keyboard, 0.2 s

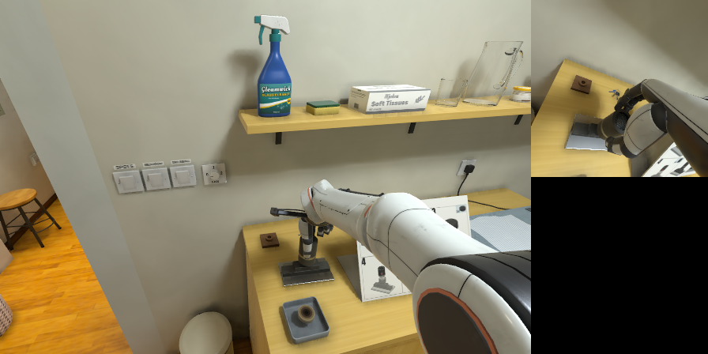R 140 578 605, 2 100 -1, 20 0 98, 66, tips 21 23 176, 34 110 178, 9 111 178, -14 58 93, -31 57 83. Base. Camera 1599, 0 48 88, 100 0 0

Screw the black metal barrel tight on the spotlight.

> s1 q9 x1
